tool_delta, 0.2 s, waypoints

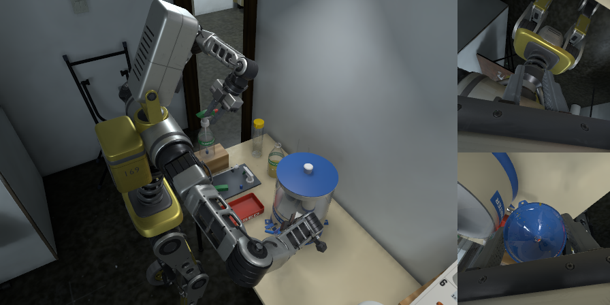R 183 985 643, -19 89 41, -39 31 -86, 78. L -69 687 922, -57 82 -12, 55 27 -79, 27. Base. Camera 1151, -1 68 73, 100 1 0

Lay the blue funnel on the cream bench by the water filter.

R540523538503503503496 L493518515504493484500 B500500500
